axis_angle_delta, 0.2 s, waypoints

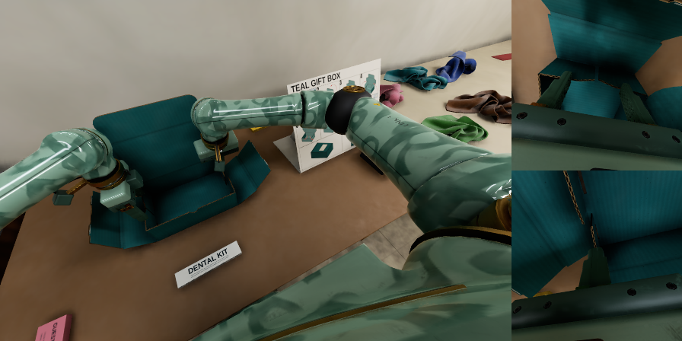R 542 -84 86, 20 0 -98, -2 100 0, 0. L 495 159 86, -1 -2 -100, 100 4 -1, 73. Base. Head -25 52. Camera 154 -31 527, 56 -26 -79, -42 -91 0

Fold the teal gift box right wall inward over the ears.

right position: -0.1 -0.1 0.7; rotation: 0.41 0.91 0.00 1.0
left position: 0.1 0.0 -1.0; rotation: 0.81 -0.42 0.40 0.1; gripper: 7.5
base: 0.0 0.0 0.0
head: 0.1 0.0
